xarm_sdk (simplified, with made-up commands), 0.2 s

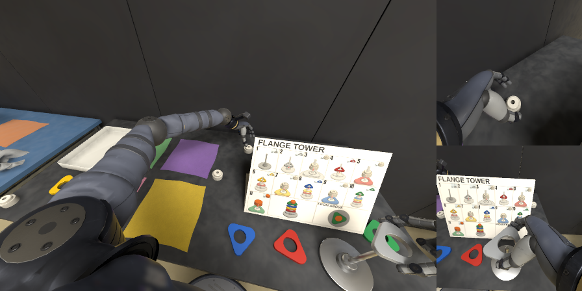R 402 -253 208, -7 54 -84, 100 6 -4, 78, tips 15 -2 125, 23 96 125, 5 86 125, -10 43 56, -22 42 51. L 728 200 85, 0 -47 -88, -100 0 0, 71, tips 15 -4 125, 23 -90 125, 6 -90 125, -10 -40 66, -21 -39 60. Base. Head 30 42. Camera 123 42 586, 64 37 -67, 50 -87 0
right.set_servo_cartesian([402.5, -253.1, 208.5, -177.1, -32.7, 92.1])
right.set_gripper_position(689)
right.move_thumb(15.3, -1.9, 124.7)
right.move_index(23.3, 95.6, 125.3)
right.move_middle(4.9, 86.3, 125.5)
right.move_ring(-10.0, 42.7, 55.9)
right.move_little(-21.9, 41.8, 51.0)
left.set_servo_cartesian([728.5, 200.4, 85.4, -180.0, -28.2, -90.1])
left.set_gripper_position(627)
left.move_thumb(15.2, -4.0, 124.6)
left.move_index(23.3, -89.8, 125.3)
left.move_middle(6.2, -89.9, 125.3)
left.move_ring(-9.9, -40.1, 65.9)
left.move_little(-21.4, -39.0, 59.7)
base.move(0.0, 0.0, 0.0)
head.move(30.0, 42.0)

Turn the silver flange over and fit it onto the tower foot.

right.set_servo_cartesian([403.1, -254.4, 192.2, -177.2, -31.6, 91.9])
right.set_gripper_position(556)
right.move_thumb(17.3, 29.1, 124.7)
right.move_index(19.6, 72.7, 126.0)
right.move_middle(8.0, 76.3, 124.5)
right.move_ring(-10.3, 42.1, 56.1)
right.move_little(-21.4, 41.5, 51.0)
left.set_servo_cartesian([728.5, 200.5, 85.5, -180.0, -28.2, -90.1])
left.set_gripper_position(624)
left.move_thumb(15.2, -3.9, 124.5)
left.move_index(23.3, -90.1, 125.5)
left.move_middle(6.2, -90.1, 125.3)
left.move_ring(-10.0, -40.3, 65.1)
left.move_little(-21.4, -39.0, 59.0)
